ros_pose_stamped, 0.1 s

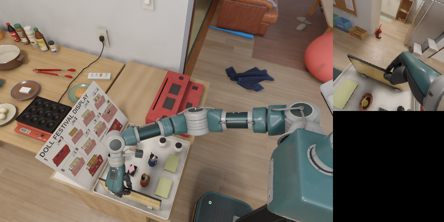R 554 135 143, -35 0 -94, 0 100 0, 0, tips 15 36 124, 17 52 126, 6 44 71, -10 40 63, -21 39 57. Base. Camera 379 319 1004, 15 -57 -81, -95 -31 5
pose: {position: {x: 0.5539, y: 0.1354, z: 0.1428}, orientation: {x: 0.001, y: -0.984, z: 0.001, w: 0.177}}
gripper: {position: 0.0000}
thumb: {thumb_x: 0.0150, thumb_y: 0.0363, thumb_z: 0.1243}
index: {index_x: 0.0165, index_y: 0.0522, index_z: 0.1256}
middle: {middle_x: 0.0062, middle_y: 0.0437, middle_z: 0.0715}
ring: {ring_x: -0.0098, ring_y: 0.0398, ring_z: 0.0634}
little: {little_x: -0.0210, little_y: 0.0391, little_z: 0.0573}
base: {forward: 0.0000, left: 0.0000, turn_left: 0.000}

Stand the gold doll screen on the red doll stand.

pose: {position: {x: 0.5546, y: 0.1354, z: 0.1523}, orientation: {x: 0.001, y: -0.984, z: 0.000, w: 0.177}}
thumb: {thumb_x: 0.0180, thumb_y: 0.0624, thumb_z: 0.1123}
index: {index_x: 0.0205, index_y: 0.0292, index_z: 0.1136}
middle: {middle_x: 0.0062, middle_y: 0.0437, middle_z: 0.0691}
ring: {ring_x: -0.0099, ring_y: 0.0399, ring_z: 0.0611}
little: {little_x: -0.0205, little_y: 0.0401, little_z: 0.0551}
base: {forward: 0.0000, left: -0.0001, turn_left: 0.000}
